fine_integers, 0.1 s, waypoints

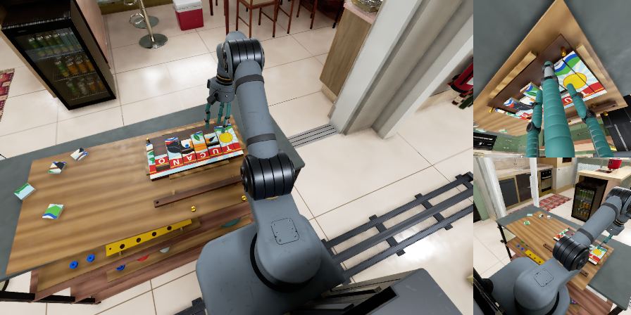R 640 -38 63, -12 27 -96, -13 -96 -25, 66. Base. Camera 6 140 767, 52 -22 -82, -39 -92 0
63966,-3762,6331,-28645,1584,1936,6611,0,0,0

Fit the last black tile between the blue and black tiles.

64571,-3260,7846,-28502,2966,1692,7111,8,10,0
